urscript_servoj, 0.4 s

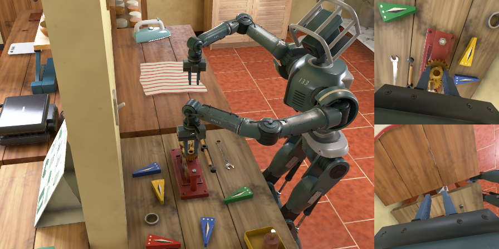R joints 122 51 -125 87 -71 82 126, 505 -335 220, 1 0 -100, -99 13 -1, 28. L joints 88 16 -80 52 82 -96 -55, 611 145 174, 0 1 -100, 100 1 0, 29. Torso joints 408. Base. Camera 875 1459 1269, -15 -80 -58, -98 18 1
servoj([2.1217, 0.8920, -2.1784, 1.5180, -1.2314, 1.4315, 2.1977]) # right
rq_move(189) # right
servoj([1.5294, 0.2832, -1.3945, 0.9000, 1.4274, -1.6764, -0.9579]) # left
rq_move(187) # left
set_torso([0.408])
set_base([0.000, 0.000, 0.0000])

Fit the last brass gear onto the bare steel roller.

servoj([1.5092, 0.2837, -1.3967, 0.9043, 1.4173, -1.6586, -0.9552]) # left
rq_move(255) # left
